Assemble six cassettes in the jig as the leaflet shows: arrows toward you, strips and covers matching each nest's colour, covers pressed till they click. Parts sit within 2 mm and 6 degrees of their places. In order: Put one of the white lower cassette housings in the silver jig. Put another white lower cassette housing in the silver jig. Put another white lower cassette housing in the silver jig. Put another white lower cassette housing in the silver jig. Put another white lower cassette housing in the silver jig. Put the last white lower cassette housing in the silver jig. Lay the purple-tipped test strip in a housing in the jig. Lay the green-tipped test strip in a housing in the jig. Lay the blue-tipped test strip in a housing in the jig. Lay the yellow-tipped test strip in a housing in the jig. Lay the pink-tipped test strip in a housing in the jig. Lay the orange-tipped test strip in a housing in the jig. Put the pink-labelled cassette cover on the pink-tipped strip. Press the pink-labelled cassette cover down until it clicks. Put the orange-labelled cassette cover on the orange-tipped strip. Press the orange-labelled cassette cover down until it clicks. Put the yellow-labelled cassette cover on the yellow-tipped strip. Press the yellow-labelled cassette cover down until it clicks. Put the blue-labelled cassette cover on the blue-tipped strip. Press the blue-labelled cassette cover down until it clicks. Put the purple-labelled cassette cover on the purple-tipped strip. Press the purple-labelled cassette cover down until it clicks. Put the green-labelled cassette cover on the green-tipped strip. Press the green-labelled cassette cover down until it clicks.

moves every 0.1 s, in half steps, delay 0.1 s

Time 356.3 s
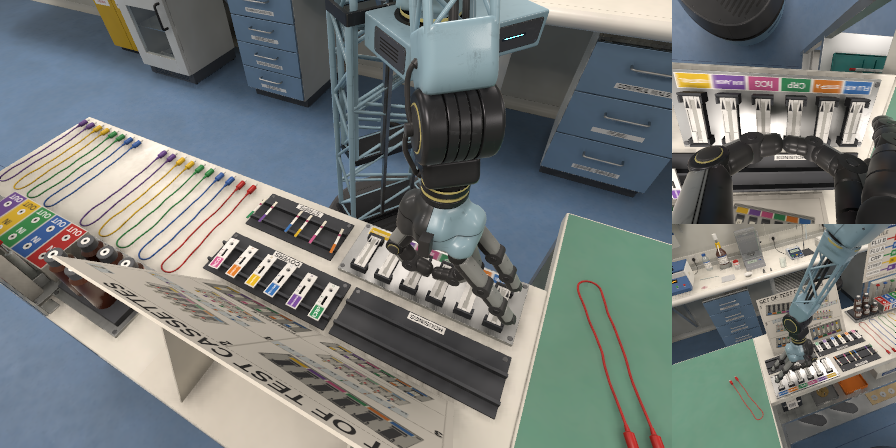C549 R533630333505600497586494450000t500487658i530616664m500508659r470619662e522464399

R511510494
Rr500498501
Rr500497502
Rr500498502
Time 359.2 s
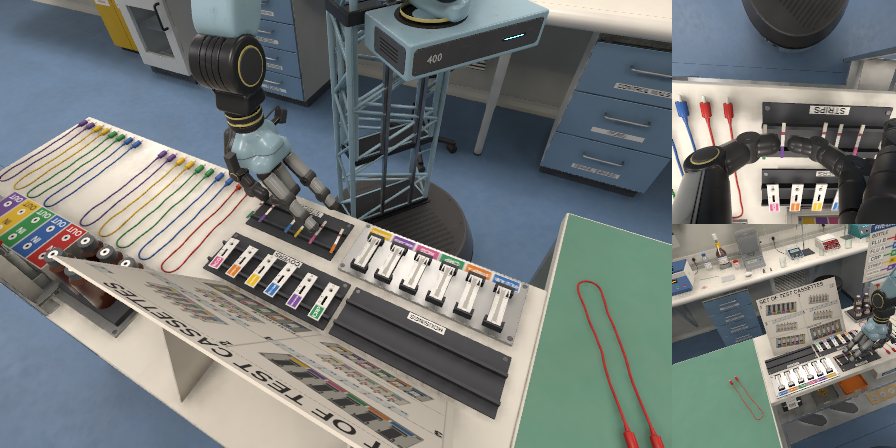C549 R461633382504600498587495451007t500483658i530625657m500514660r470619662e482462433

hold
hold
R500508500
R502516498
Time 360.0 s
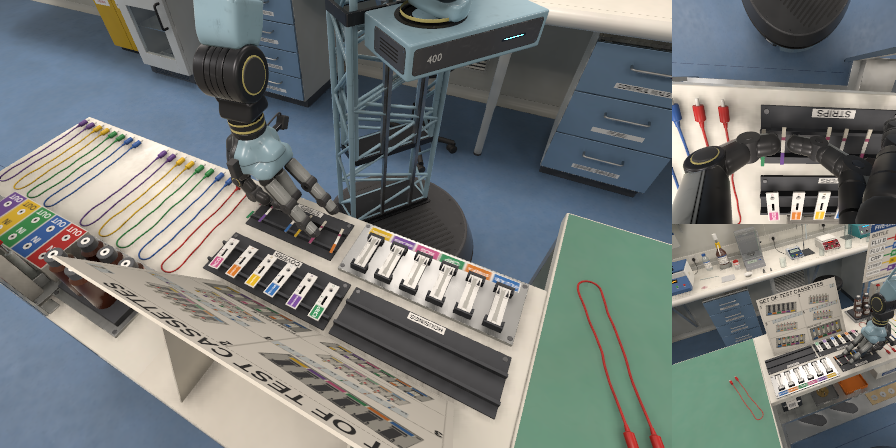C549 R461636382504600498587496451007t500483658i530625657m500514660r470619662e481464430

R502504500
hold
hold
R500502500
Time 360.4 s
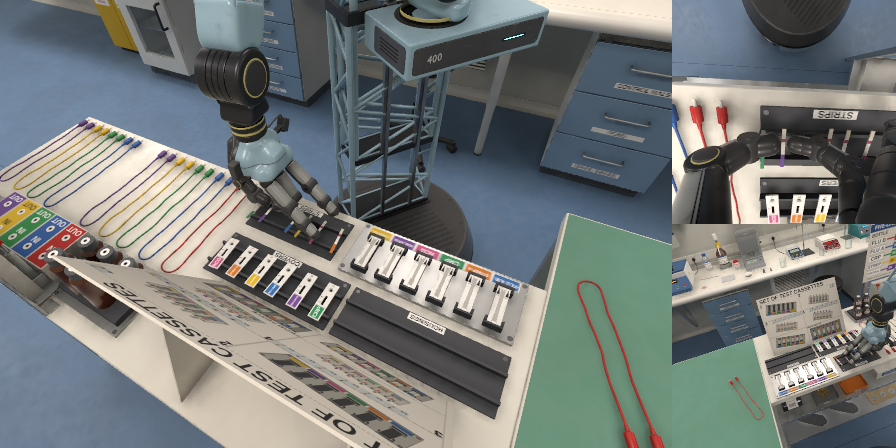C549 R461637382504600498587496451007t500484657i530625657m500514660r470619662e481465429

Rt500499501
hold
Rt500499502
hold
Rt500501501m500498500
Rt500504501m500495500
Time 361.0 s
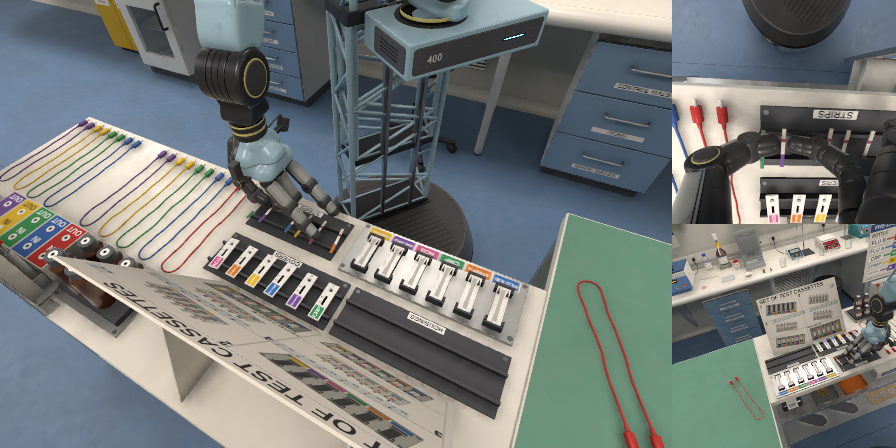C549 R461637382503600498587496451006t500484658i530625657m500514660r470619662e481465429

Rt500504500m500495500
Rt500504500m500495500
Rt500504500m500496500
Rt500499500m500499499
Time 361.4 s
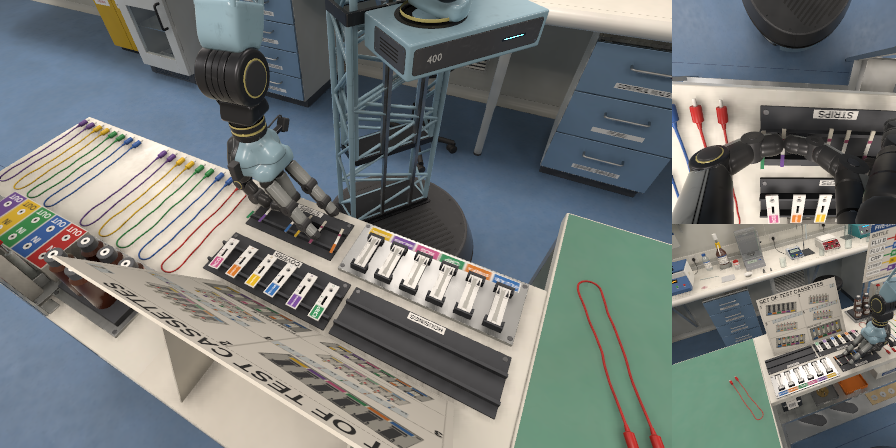C549 R461637382504600498587496451000t500488658i530625657m500509660r470619662e481465429

Rt500499499i500496503m500498498r500504497
Ri500494505r500502498
Rt500501500i500494505m500497499r500501499
Ri500495504
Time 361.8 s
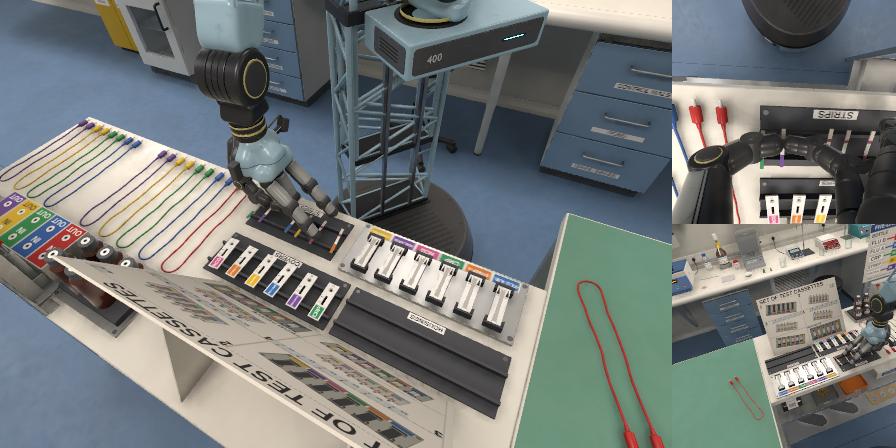C549 R461637382504600498587496451000t500487657i530620661m500509659r470620661e481465429

Rr500496503
hold
Ri500499501
Ri500499501r500498501
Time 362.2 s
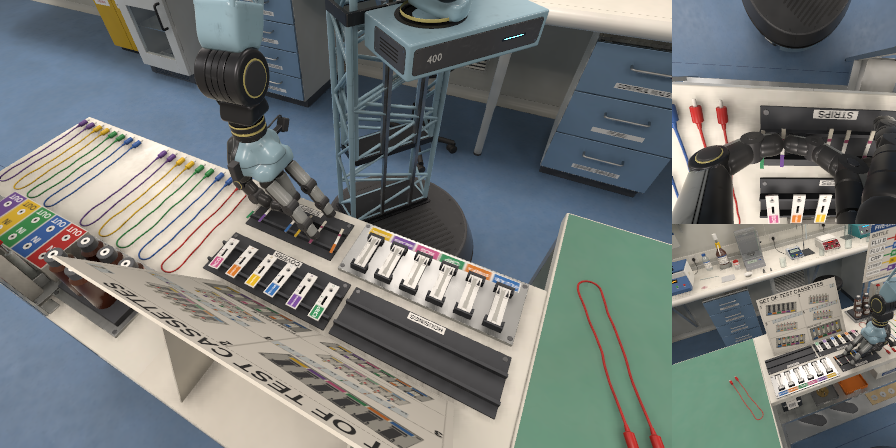C549 R461637382504600498587496451000t500488657i530616663m500509660r470617663e481465429

R500494500
R502486500r500499501
R509470496
R523458488
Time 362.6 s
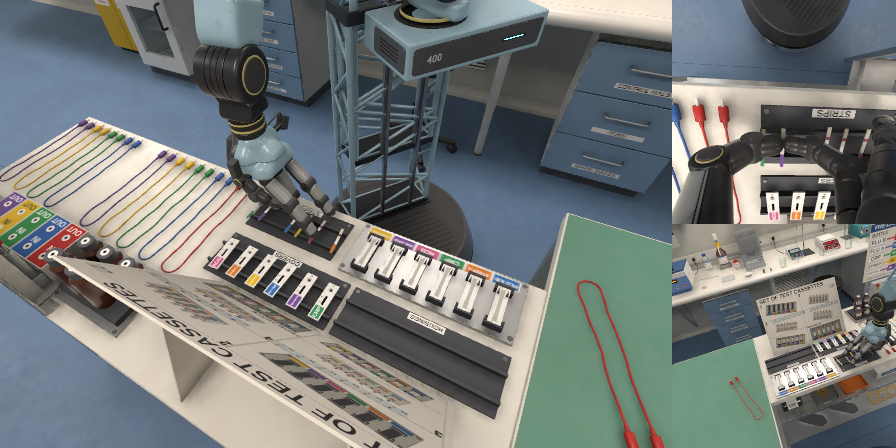C549 R461635382504600498587496450000t500487658i530616664m500509660r470616664e481464430

R548464471
R575480458
R591494448500500498500
R594498447498500498500
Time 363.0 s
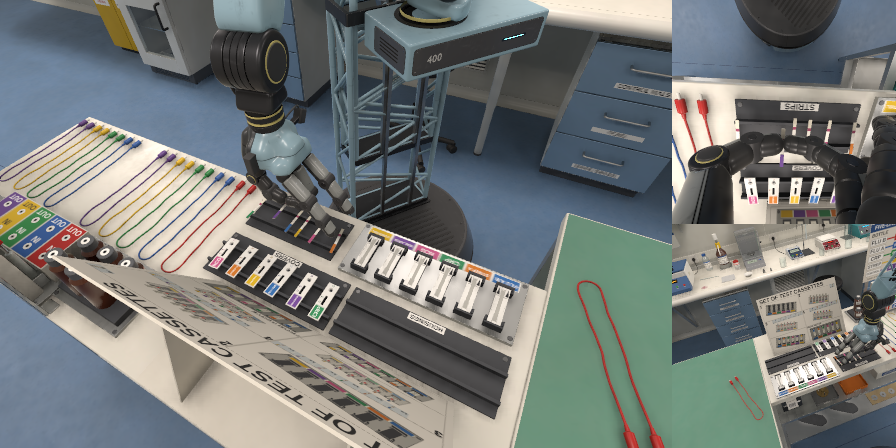C549 R473629375504600498587496450000t500487658i530616664m500509660r470616664e489459430

R594498447498500498500
R594500447498500498500
R596500445
R596500447498500498500
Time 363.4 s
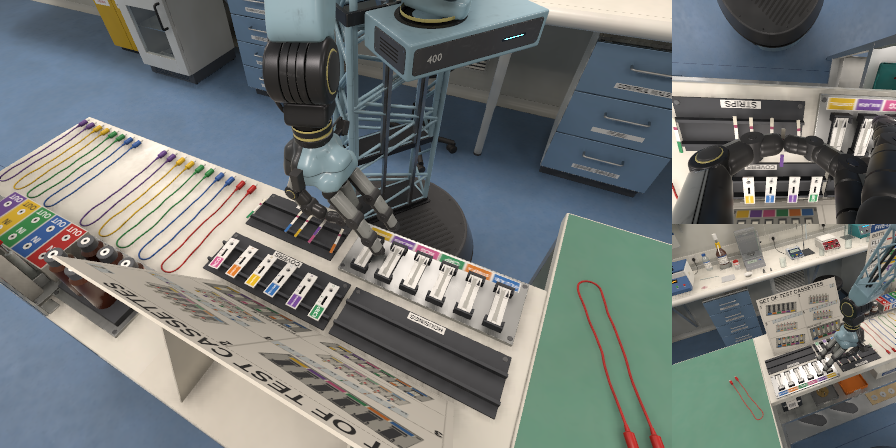C549 R492629364505600497587495450000t500487658i530616664m500509660r470616664e499459421

R594500447
R589500448
R580502454
R568506462
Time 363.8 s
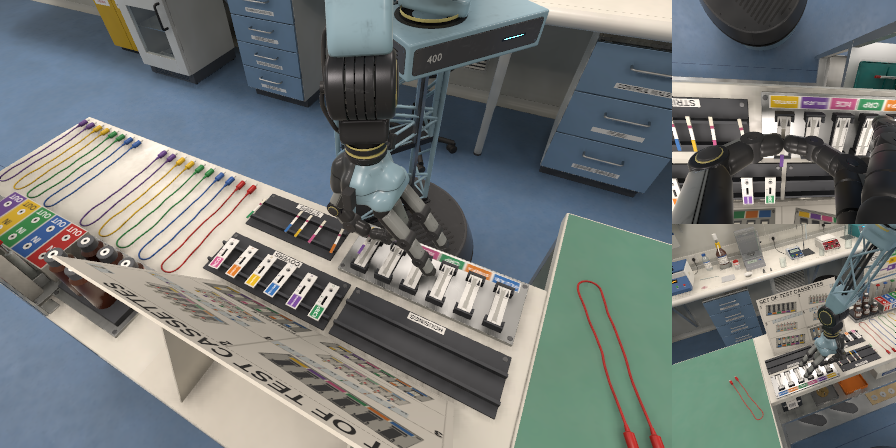C549 R511629353505600497587494450000t500487658i530616664m500509660r470616664e509459412

R545510476
R525514487
R509510494498500498500
hold
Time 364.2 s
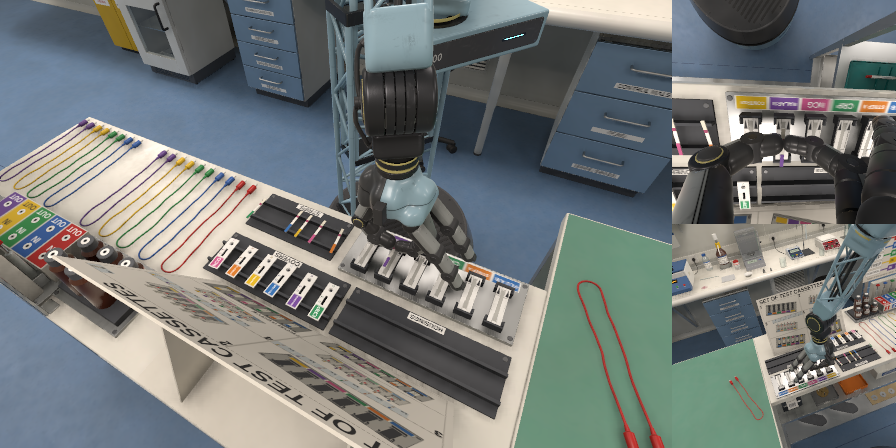C549 R519632349505600497587494450000t500487658i530616664m500509660r470616664e514461407

hold
hold
hold
R500508500
